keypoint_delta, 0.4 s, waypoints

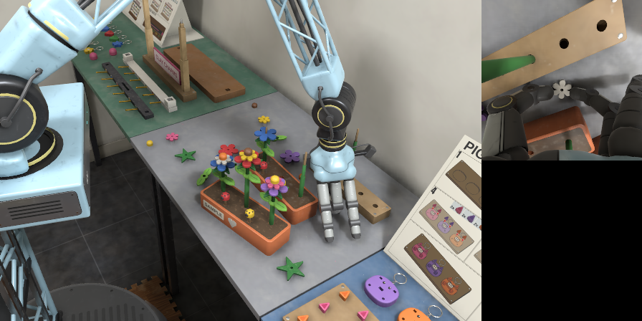R 231 784 822, 10 99 2, 10 1 -100, 27, tips 0 -26 158, 30 123 158, 0 24 160, -30 123 158. Camera 794, 1 63 78, 100 -2 0

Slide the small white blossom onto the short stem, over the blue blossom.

R500495500502499484499499515t500503499i500491507m500495498r500491507
